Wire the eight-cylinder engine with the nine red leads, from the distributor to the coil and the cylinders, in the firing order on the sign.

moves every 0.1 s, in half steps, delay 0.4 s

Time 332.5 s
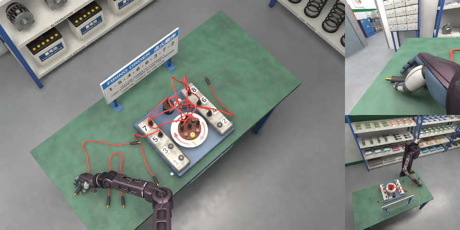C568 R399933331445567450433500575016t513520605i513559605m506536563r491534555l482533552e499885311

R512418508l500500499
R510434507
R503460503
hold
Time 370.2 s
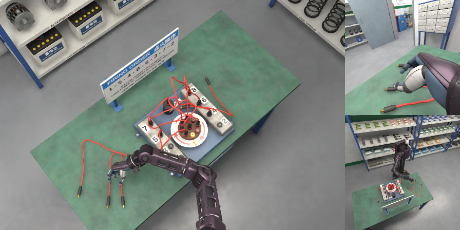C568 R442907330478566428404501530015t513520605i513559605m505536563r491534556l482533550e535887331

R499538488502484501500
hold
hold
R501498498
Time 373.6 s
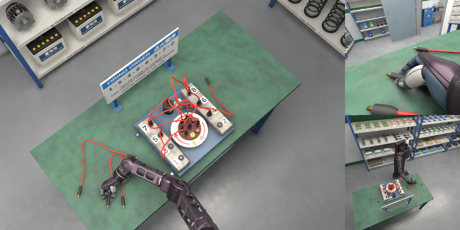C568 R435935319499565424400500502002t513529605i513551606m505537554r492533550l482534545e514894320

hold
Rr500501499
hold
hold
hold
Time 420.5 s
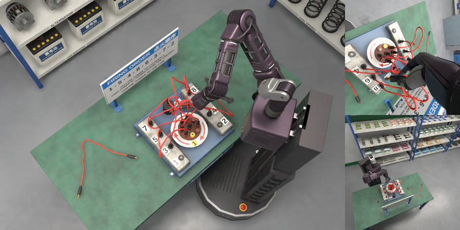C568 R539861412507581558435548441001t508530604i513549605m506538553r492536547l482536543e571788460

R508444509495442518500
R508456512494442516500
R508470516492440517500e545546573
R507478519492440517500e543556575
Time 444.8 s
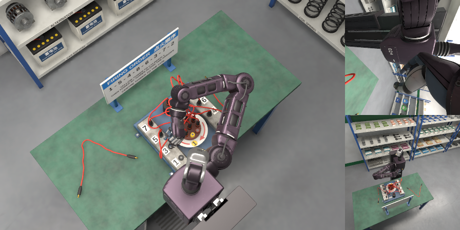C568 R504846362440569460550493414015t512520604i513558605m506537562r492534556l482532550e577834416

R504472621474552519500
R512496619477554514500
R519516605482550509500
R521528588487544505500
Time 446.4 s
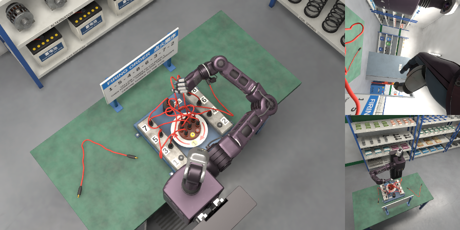C568 R510842420410543510474466410015t512520604i513558605m506537562r492534556l482532550e602857401

R561598569501538481500
R562602565501536481500
R563602560503534481500e514530465
R566606555503532479500e514524467
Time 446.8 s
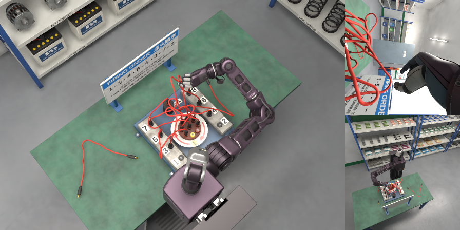C568 R520857435418549531450467420015t512520604i513558605m506537562r492534556l482532550e604870394

R567606551503530479500e511520470
R566608547503528479500e506522474
R567610545504526476500e505518478
R566612541504526476500e502516483
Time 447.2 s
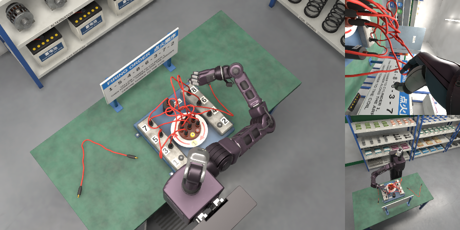C568 R533877448434557549430475434015t512520604i513558605m506537562r492534556l482532550e606876388

R566610539504524476500e499516488
R555608537503522479500e491518496
R540602535502518483500e483522504
R520590528501512489500e474526511
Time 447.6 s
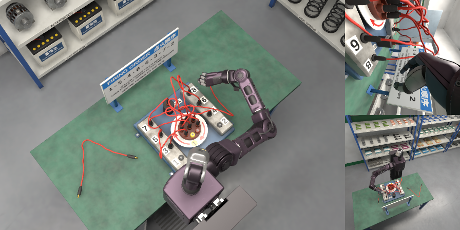C568 R547898457452564560416487447015t512520604i513558605m506537562r492534556l482532550e607880383

R504574522e471524514
R495546514
R495522505
hold
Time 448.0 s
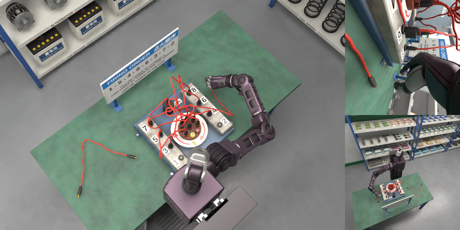C568 R557919465469568566409498459015t512520604i513558605m506537562r492534556l482532550e604884383

hold
hold
hold
hold
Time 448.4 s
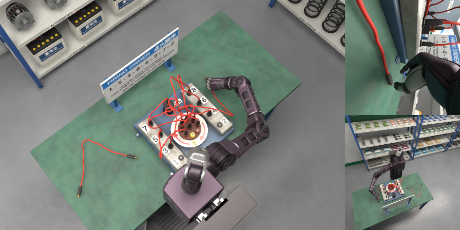C568 R557927467470568567408500460015t512520604i513558605m506537562r492534556l482532550e601887385

R500498500
R500496500
hold
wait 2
R494508510
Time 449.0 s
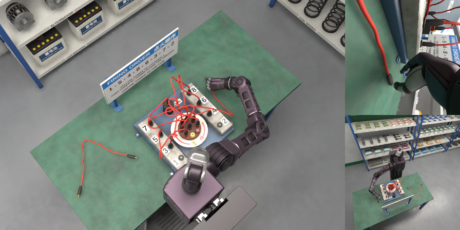C568 R558927467470568567408500460015t512520604i513558605m506537562r492534556l482532550e601887385

R489518521498500499500
R486526526
R488528524498500499500
R491528513t501504499i501495499r500500499l500500499
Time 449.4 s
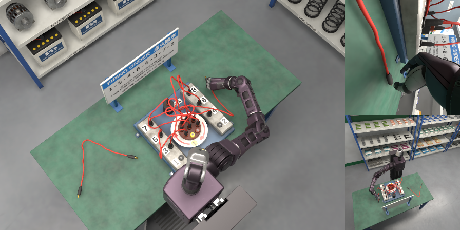C568 R557927468470568567408500460015t512520604i513558605m506537562r492534556l482532550e601887385

R495522505t500502500i500498500
R498514499t501504499i501496499
Rt501509498i501492498m500500497r500500498l500501498
Rt500500501i500499500m499500500r500500501l500500501
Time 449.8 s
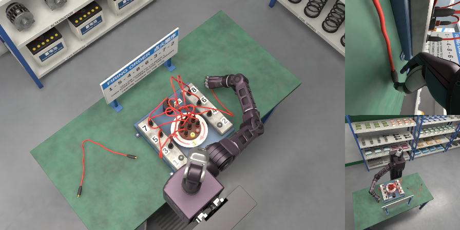C568 R555933472471569566408500460014t513521604i513558605m506537562r492534556l482532550e595888391

Rt500503500i500496500m500500499r500500499l500500499
Rt500507498i501492498m500500497r500500498l500500498
Rt501512496i502488496m500500497l501500498
Rt501512496i502489496m500500497r500500498l501501498
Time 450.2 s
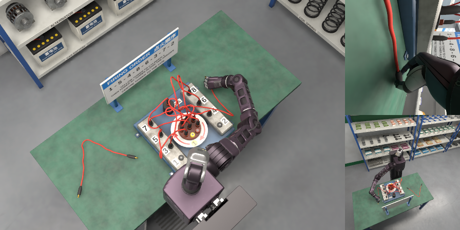C568 R555935473471569566408500460006t513526603i514552604m505537561r492534554l482533549e594889391

Rt501511497m500500497r500500498l501501498
Rr500500498
Rm500500497r500500498l500500498
Ri501489496r500500498l500500498
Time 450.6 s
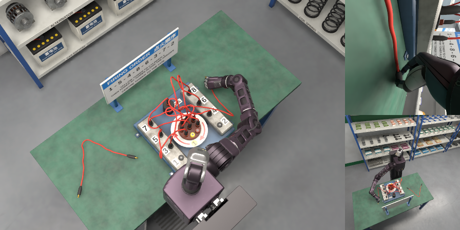C568 R555935473471569566408500460004t513528603i514551604m505537558r492534552l483533547e594889391

R498490507504500501500t502518493i502482492m500500498r500500498
R493474520511500503500t503524490i504476489m500501498r500501498
R504450530523502509500l500501499
R528424530537506515500t503525489i505476489
R559406522546510519500i505476488r499501499
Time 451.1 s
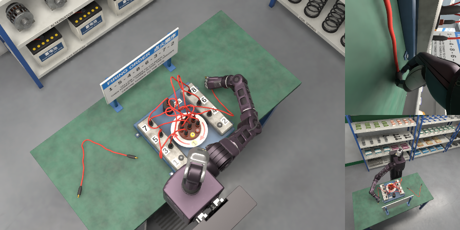C568 R555935473471569566408500460003t513528603i514551604m505537555r492534550l482534544e594889391

R578398515553510519500l500501499
R584394513554512519500
R580392512552514518500e518506475
R573386512545518515500
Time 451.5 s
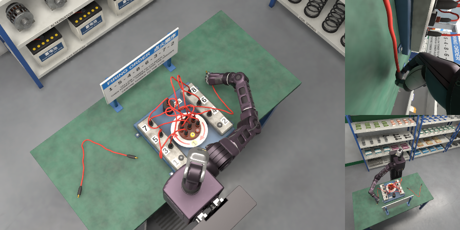C568 R558924478468555577408500462003t513528603i513550604m505538553r492535548l482535543e596889389

R565380510540520510500
R556376510535524507500
R548374508530526505500e516490490
R543370507526528504500e518484491
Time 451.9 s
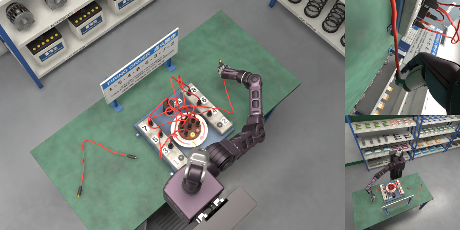C568 R573903482470523593405500470003t513528603i513550604m505538553r491535547l482535543e600890383

R539368506523530502500e521476494
R535366507521532503500e524470498
R531366507519532501500
R529364507516534500500
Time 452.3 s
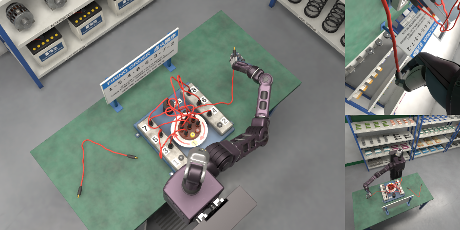C568 R585879484485500599401500485003t513528603i513550604m506538553r491535547l482535543e603889381

R526362506514534498500
R526360506512534497500e532426510
R524362504512534497500e525422516
R522364507512534497500
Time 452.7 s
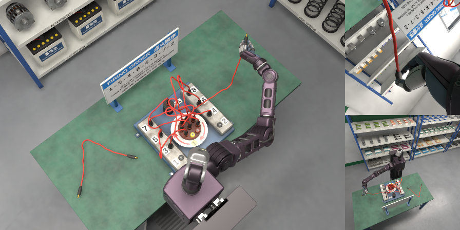C568 R593853486505488599400500505003t513528603i513550604m506538553r491535547l482535543e608881381

R522364507512534497500
R522378507510532497500
R518398506510526497500
R509448496500518500500
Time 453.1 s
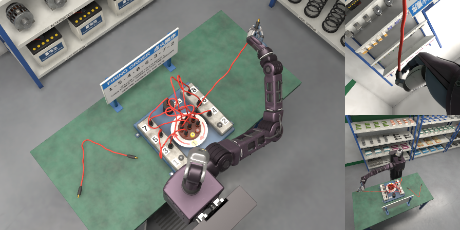C568 R599827487527480594404500527003t513528603i513550604m506538553r491535547l482535543e613867384

R497510482486510508500
R485564467471504516500
R479598458460500523500
R475614453453500525500
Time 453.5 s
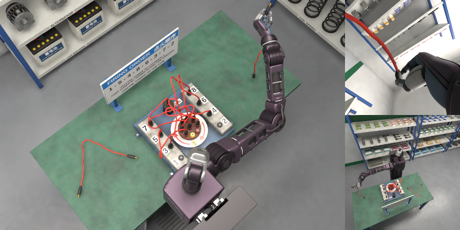C568 R603805488543473586410500544003t513528603i513550604m505538553r491535547l482535543e611858391

R475622451449500526500e511540464
R475622453449500526500
R475622453449500528500
R475622453449498528500
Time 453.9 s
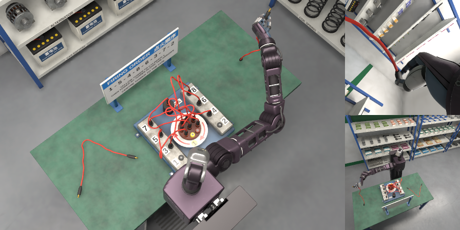C568 R602818482547495588412499547003t513528603i513550604m506538553r491535547l482535543e612865386

R475622453449498528500
R476620455451498527500e513516462
R476620455451500527500e516506459
R479612458455500524500e519498460
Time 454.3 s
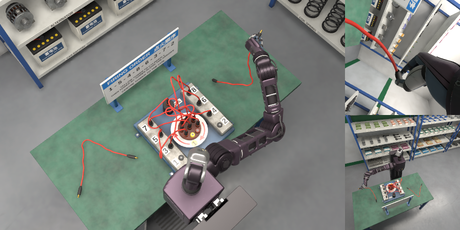C568 R597842473545532583412500547003t513528603i513550604m505538553r491535547l482535543e613872380

R483594465460500521500e515496469
R488568476471500514500e511492481
R491534488
hold
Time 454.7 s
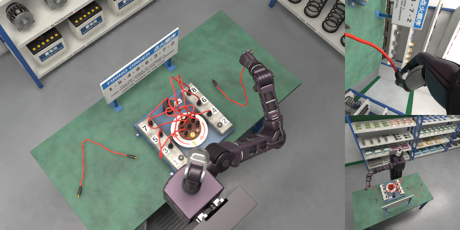C568 R593867464536564568412500547003t513528603i513550604m505538553r491535547l482535543e616875372

hold
hold
hold
hold
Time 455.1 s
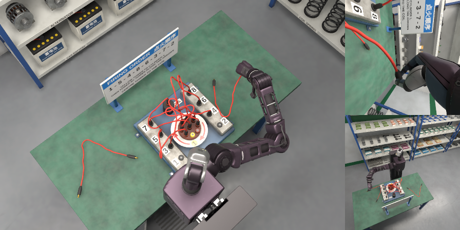C568 R591878459531576557412500547003t513528603i513550604m505538553r491535547l482535543e617874370

hold
hold
hold
hold
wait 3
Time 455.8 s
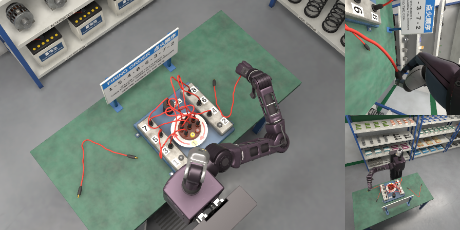C568 R591878459531576557412500547003t513528603i513550604m506538553r491535547l482535543e617874370

hold
hold
hold
hold
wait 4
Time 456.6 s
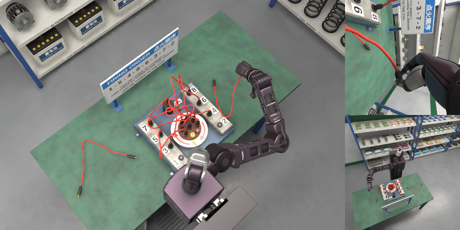C568 R591878459531576557412500547003t513528603i513550604m505538553r491535547l482535543e617874370

hold
hold
hold
hold
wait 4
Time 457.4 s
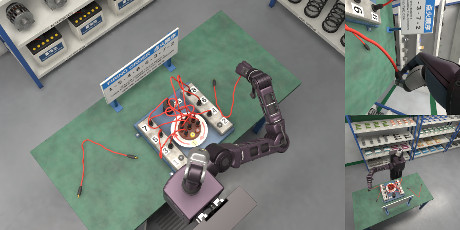C568 R591878459531576557412500547003t513528603i513550604m505538553r491535547l482535543e617874370

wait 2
R496474501
R496448501
R498432499e505464521
R498438499e508460516
R498460499e508468508
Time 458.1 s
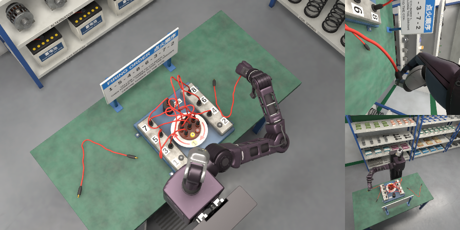C568 R591878459531576557412500547003t513528603i513550604m505538553r491535547l482535543e617874370

hold
hold
hold
hold
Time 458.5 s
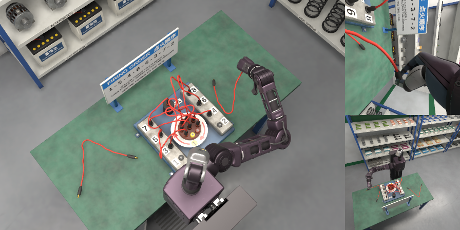C568 R591867459531576557412500547003t513528603i513550604m505538553r491535547l482535543e618867374

B496505500
B490515500
R497496495500500502500 B481526500
B474536500
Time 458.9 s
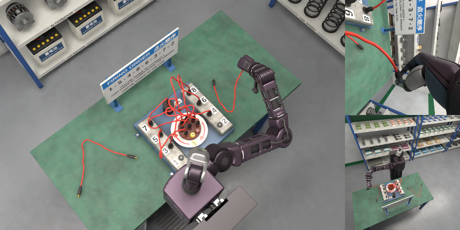C568 R591866459531576557412500547003t513528603i513550604m505538553r491535547l482535543e619867374

B468545499
B465551499
B462554499
B462554500
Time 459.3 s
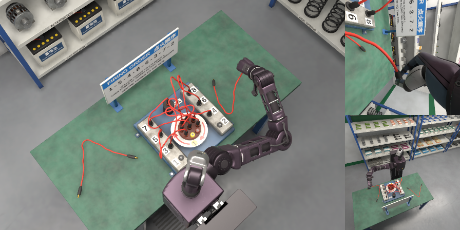C568 R589866452530577557412500547003t513528603i513550604m505538553r491535547l482535543e616867363

B463553500
B465550500
B469544499
B475536499
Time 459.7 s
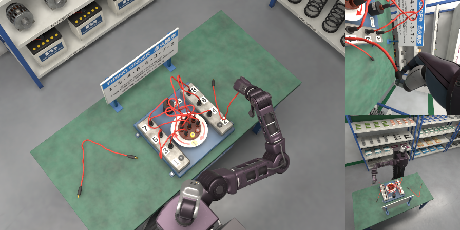C568 R583866425530576557412500547003t513528603i513550604m505538553r491535547l482535543e610867337

B482526500
B489516500
hold
hold
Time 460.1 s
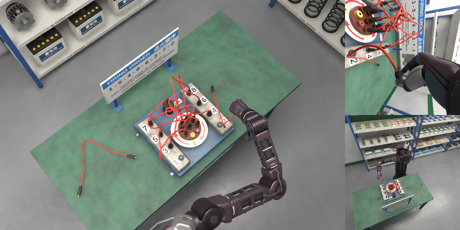C568 R578865401530576557412499547003t513528603i513550604m505538553r491535547l482535543e605867315

hold
hold
hold
hold
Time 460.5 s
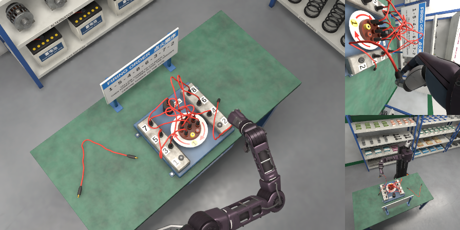C568 R576866395530577557412499548003t513528603i513550604m505538553r491535547l482535543e604867310

hold
hold
hold
hold
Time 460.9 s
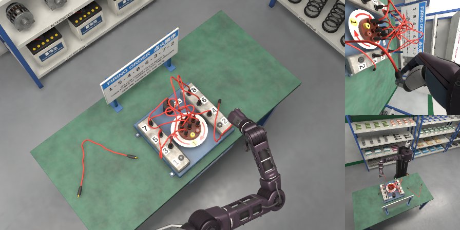C568 R576866396530577557412499548003t513528603i513550604m505538553r491535547l482535543e604867310

hold
hold
hold
hold
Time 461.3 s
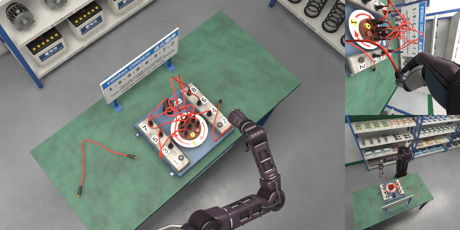C568 R577866396530577557412499548003t513528603i513550604m505538553r491535547l482535543e604867310

hold
hold
hold
hold
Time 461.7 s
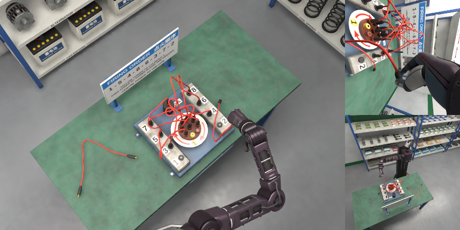C568 R577866396530577557412499548003t513528603i513550604m505538553r491535547l482535543e604867310

hold
hold
hold
hold
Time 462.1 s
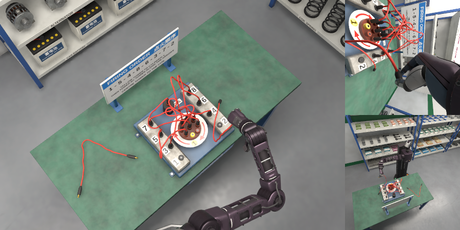C568 R577866396530577557412499548003t513528603i513550604m505538553r491535547l482535543e604867310

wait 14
R509514510493512504500
R521532524486524508500
R535554538479536514500
R545566546476544519500
R552574550476550525500
R554576550476552527500
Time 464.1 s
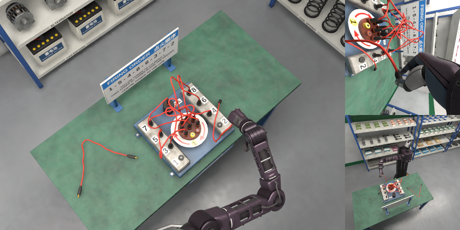C568 R579869397532580551416500554003t513528603i513550604m505538553r491535547l482535543e604866311

R552574550478552528500
R552574550479552530500
R552572548483552531500
R549570543486552533500
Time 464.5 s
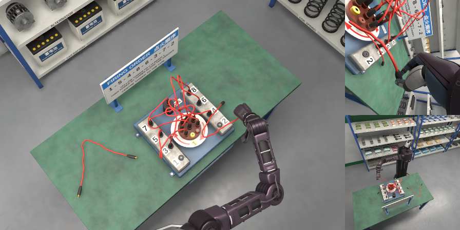C568 R588882406531591528435499576003t513528603i513550604m505538553r491535547l482535543e602864316

R540562535490554534500e478472543
R529550523493552535500
R517536510497554536500
R503526497499552535500
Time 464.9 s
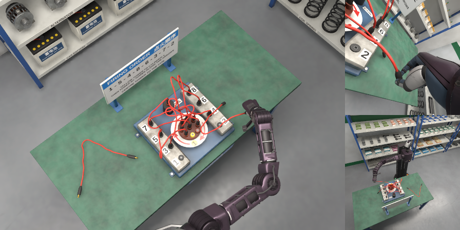C568 R598897414518598507465500594003t513528603i513550604m505538553r491535547l482535543e598860324

R488516485501552535500
R474506474503552536500
R461496463507552535500
R453486454511552534500e530538432
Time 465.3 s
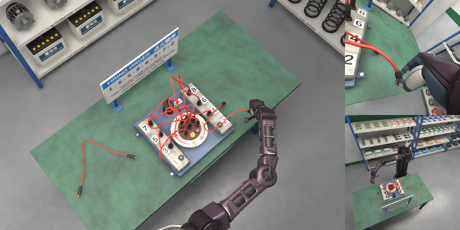C568 R601905417495600500499500600003t513528603i513550604m505538553r491535547l482535543e596858328

R442478445513552534500e526542427
R437474440515552535500
R432474439519550534500
R431476442521552532500
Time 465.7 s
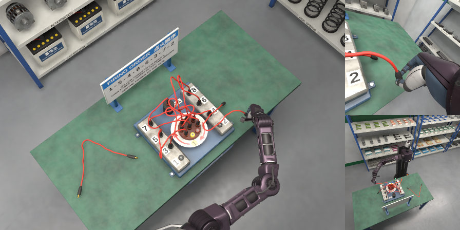C568 R594905412474596509532499595003t512528603i513550604m505538553r491535547l482535543e601866317

R427484451524552529500
R425494466524550527500
R431516495522540521500
R440534524519532516500e462544527
